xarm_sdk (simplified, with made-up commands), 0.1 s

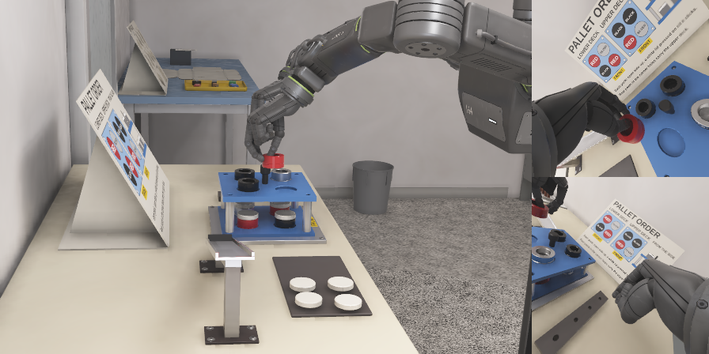R 521 -224 151, 16 24 -96, 93 29 22, 0, tips 17 37 67, 15 40 104, 5 37 62, -8 34 55, -19 33 51. L 551 47 157, 1 7 -100, -100 0 -1, 2, tips 13 -30 104, 20 -45 106, 5 -45 105, -9 -35 47, -18 -35 43. Camera 706 1355 476, -12 -96 -26, -99 11 3
right.set_servo_cartesian([520.7, -224.5, 151.2, 166.9, -10.0, 109.8])
right.set_gripper_position(0)
right.move_thumb(17.5, 37.3, 67.4)
right.move_index(14.9, 39.7, 104.4)
right.move_middle(5.1, 36.5, 62.2)
right.move_ring(-8.2, 33.8, 55.5)
right.move_little(-19.1, 32.7, 50.5)
left.set_servo_cartesian([551.5, 46.7, 157.3, -179.5, 4.0, -89.9])
left.set_gripper_position(23)
left.move_thumb(12.6, -30.5, 103.9)
left.move_index(20.1, -45.2, 105.5)
left.move_middle(4.5, -45.4, 104.8)
left.move_ring(-8.6, -35.3, 47.3)
left.move_little(-18.4, -35.3, 42.9)

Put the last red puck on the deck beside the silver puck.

right.set_servo_cartesian([520.7, -224.6, 151.2, 166.9, -10.0, 109.8])
right.move_thumb(17.3, 37.6, 67.9)
right.move_index(14.8, 39.6, 105.0)
right.move_middle(5.1, 36.5, 62.1)
right.move_ring(-8.1, 33.8, 55.4)
right.move_little(-19.0, 32.7, 50.4)
left.set_servo_cartesian([524.4, 24.3, 127.3, -179.8, 0.3, -89.9])
left.set_gripper_position(0)
left.move_thumb(14.8, -44.1, 98.9)
left.move_index(18.2, -37.2, 102.4)
left.move_middle(5.1, -40.1, 102.1)
left.move_ring(-8.4, -35.2, 47.3)
left.move_little(-18.1, -35.4, 42.9)
